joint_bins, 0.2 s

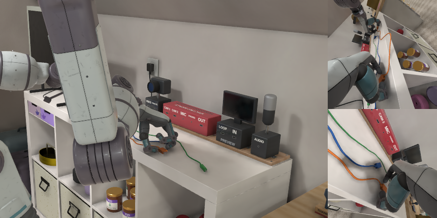R joints 18 9 -44 101 -38 -100 45, 504 -77 3, -12 -48 -87, 95 -32 4, 17, tips 24 32 133, 25 85 135, 8 54 93. L joints 8 45 -17 99 77 -38 -94, 571 321 4, 57 5 -82, -15 99 -5, 17, tips 23 -32 133, 25 -84 135, 8 -54 93. Torso joints 545. Camera -396 -849 493, 73 63 -28, 66 -75 3

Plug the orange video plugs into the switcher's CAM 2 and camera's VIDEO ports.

128 128 128 128 128 128 128 24 128 129 128 128 126 128 128 128 128 128 128 128 128 128 128 128 23 128 126 128 128 129 128 128 128 128 128
